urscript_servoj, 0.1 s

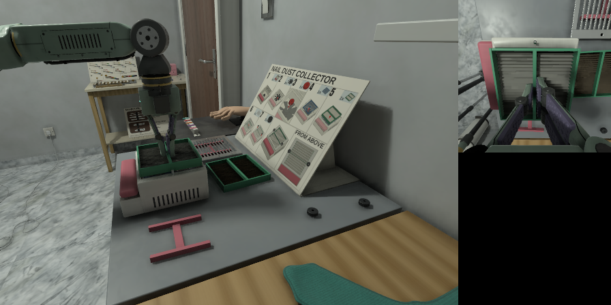R joints -95 108 79 117 68 91 -104, 570 225 116, -1 -1 -100, 99 -17 -1, 5. Torso joints 584. Base. Camera 430 -333 362, 44 79 -43, 86 -50 -3
servoj([-1.6643, 1.8885, 1.3781, 2.0439, 1.1896, 1.5926, -1.8174])
rq_move(244)
set_torso([0.584])
set_base([0.000, 0.000, 0.0000])

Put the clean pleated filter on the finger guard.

servoj([-1.6637, 1.8922, 1.3817, 2.0478, 1.1993, 1.5910, -1.8203])
rq_move(255)
set_base([0.000, 0.000, 0.0001])
